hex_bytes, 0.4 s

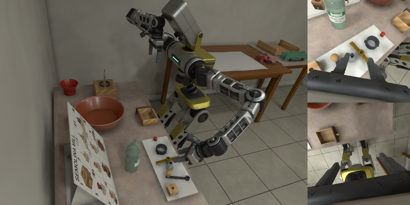R 66 542 1263, 0 100 0, -37 0 93, 110. L 206 767 688, -60 73 33, 49 0 87, 50. Base. Camera 856, 7 57 82, 99 -12 0

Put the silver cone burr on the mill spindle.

80080080080080080000084D7A28565B272FAA38B5800800800
